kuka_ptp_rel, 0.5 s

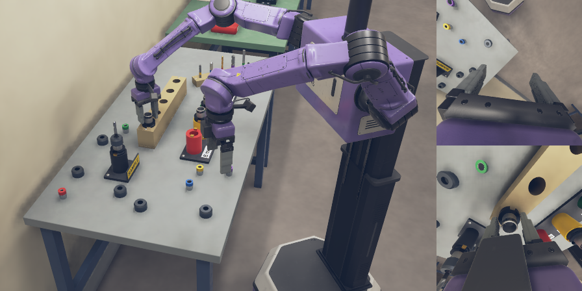R joints 103 44 44 66 -44 -72 104, 591 -400 113, 0 0 -100, -95 -30 0, 48. L joints 144 20 32 97 -16 -76 58, 514 156 321, 0 0 -100, 0 100 0, 94. Torso joints 827. Base. Camera 869 1127 1125, -27 -75 -60, -94 33 1

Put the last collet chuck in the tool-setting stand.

R: PTP_REL {A1 -0.31, A2 -0.25, A3 0.04, A4 -0.47, A5 0.21, A6 0.04, A7 -0.25}
R: GRIP(8.1)
L: PTP_REL {A1 -0.12, A2 -0.06, A3 0.02, A4 -0.17, A5 0.04, A6 -0.06, A7 -0.03}
